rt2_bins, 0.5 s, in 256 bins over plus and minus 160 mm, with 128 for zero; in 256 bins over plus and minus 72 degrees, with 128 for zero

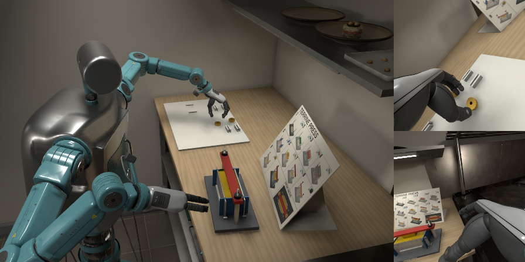R 420 -302 270, 20 74 -65, 97 -26 0, 96, tips 15 -12 123, 24 105 124, 6 106 125. L 452 579 71, 0 0 -100, -100 -9 0, 41, tips 15 -19 124, 24 -75 125, 7 -75 125. Base. Camera 545 -1025 893, -11 86 -50, 99 12 0

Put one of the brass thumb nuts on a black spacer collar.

0 128 128 128 128 128 128 0 128 128 128 128 128 128 128 128 128 129 128 100 128 128 128 145 128 128 128 128 128 128 128 128 128 128 128 128
